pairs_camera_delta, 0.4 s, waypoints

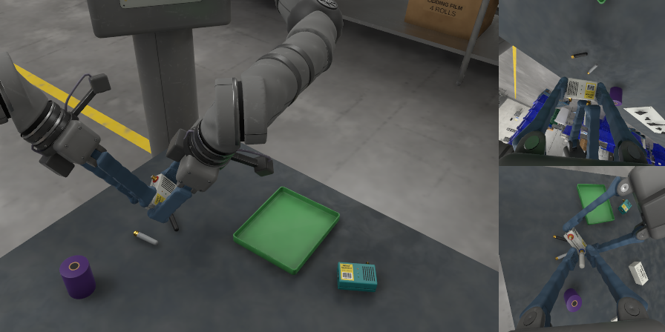R -171 43 752, 59 56 58, 65 10 -75, 17. L -135 46 781, -50 46 73, -15 79 -60, 59. Camera 653, 1 -76 -65

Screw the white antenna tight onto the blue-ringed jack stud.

R: position x=+0 y=+0 z=+0 rotation rx=-27.3 ry=-25.6 rz=-27.1 grip=-17 | L: position x=+0 y=+0 z=+0 grip=-14
